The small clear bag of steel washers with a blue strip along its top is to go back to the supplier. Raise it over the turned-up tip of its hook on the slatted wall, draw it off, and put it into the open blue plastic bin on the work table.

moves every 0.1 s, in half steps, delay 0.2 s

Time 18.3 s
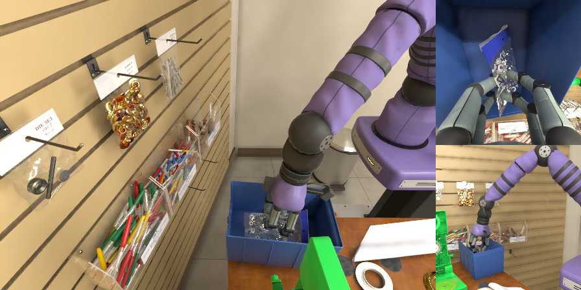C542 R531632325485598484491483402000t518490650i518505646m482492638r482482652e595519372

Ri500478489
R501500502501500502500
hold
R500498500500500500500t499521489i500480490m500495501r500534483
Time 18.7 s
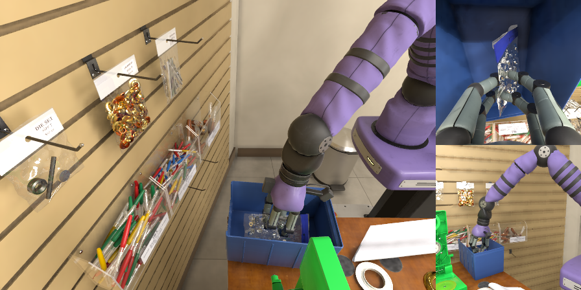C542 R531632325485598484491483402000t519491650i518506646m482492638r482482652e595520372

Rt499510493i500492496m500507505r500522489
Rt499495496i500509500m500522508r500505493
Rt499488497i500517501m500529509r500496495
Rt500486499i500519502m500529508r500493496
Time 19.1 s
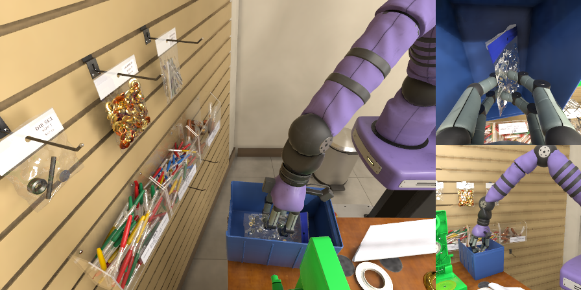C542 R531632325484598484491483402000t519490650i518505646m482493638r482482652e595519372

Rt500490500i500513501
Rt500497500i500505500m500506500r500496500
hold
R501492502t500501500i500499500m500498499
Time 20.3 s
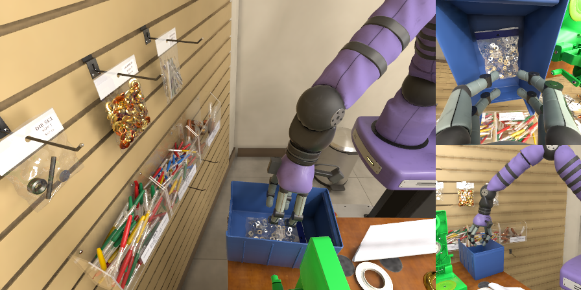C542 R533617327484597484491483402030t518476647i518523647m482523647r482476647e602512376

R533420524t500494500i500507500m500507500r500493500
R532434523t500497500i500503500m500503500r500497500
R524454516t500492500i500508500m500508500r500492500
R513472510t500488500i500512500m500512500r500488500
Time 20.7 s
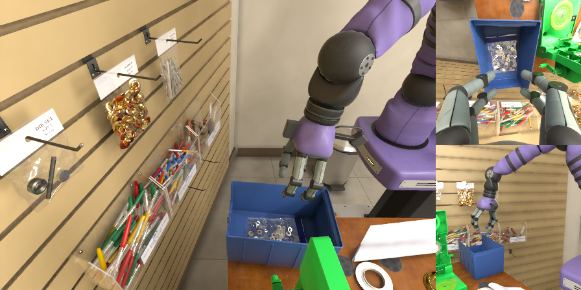C542 R539597331484597484491483402044t518470647i518530647m482530647r482470647e613504383

R505488503t500484500i500516500m500516500r500484500
Rt500483500i500518500m500518500r500482500
Rt500482500i500519500m500519500r500481500
Rt500483500i500519500m500519500r500481500
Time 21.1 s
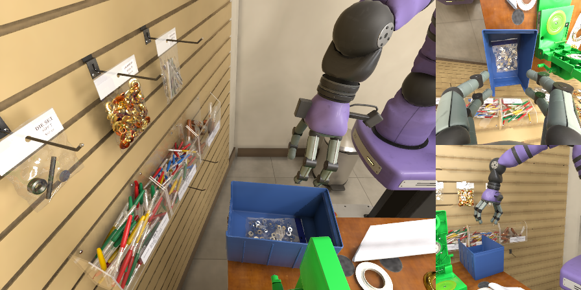C542 R543590334484597484491483402069t518457647i518542647m482542647r482458647e618502387

Rt500481499i500519499m500518499r500481499
Rt500485499i500515499m500515499r500485499
Rt500492500
Rt500497500m500504500
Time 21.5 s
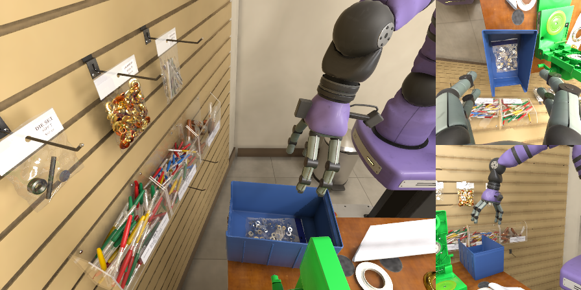C542 R543590334484598484491483402115t518434647i518565647m482565647r482435647e618502387

hold
hold
Rt500501500
hold
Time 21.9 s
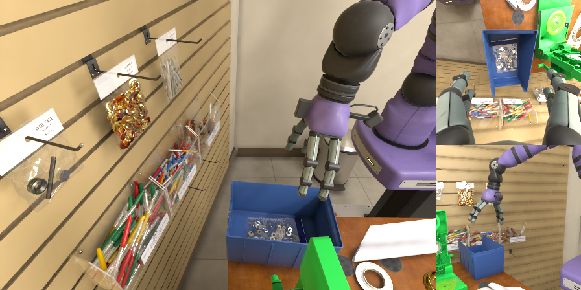C542 R543590333484598484491483402126t518425646i518574646m482574646r482426646e618502387

hold
hold
hold
hold
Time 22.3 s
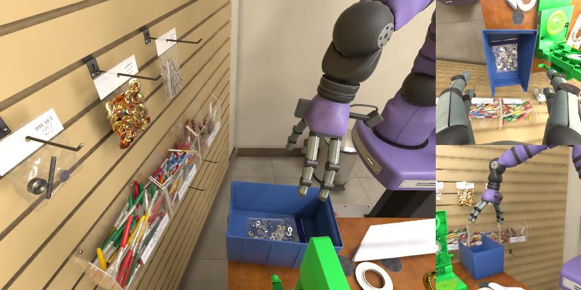C542 R543590333484598484491483402126t518426646i518574646m482574646r482426646e618502387

hold
hold
hold
hold
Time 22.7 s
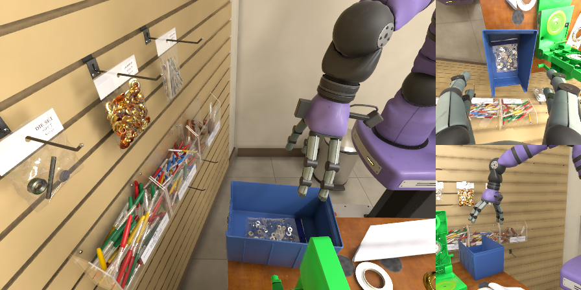C542 R543590333484598484491483402126t518426646i518574646m482574646r482426646e618502387

done
